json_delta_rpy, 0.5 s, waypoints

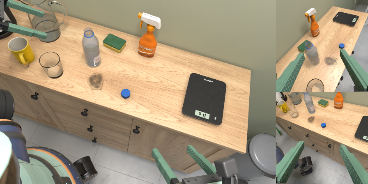R 398 -55 324, 9 76 -64, 93 -30 -22, 80. L 235 452 321, 81 -15 -57, -18 -98 0, 80. Camera 239 -94 804, 28 39 -88, 89 -46 8

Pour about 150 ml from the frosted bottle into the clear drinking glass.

{"right": {"position": {"x": 0.0, "y": -0.1, "z": 0.0}}, "left": {"position": {"x": 46.5, "y": 44.6, "z": -106.3}, "rotation": {"roll": -0.2, "pitch": -0.4, "yaw": 2.6}}}
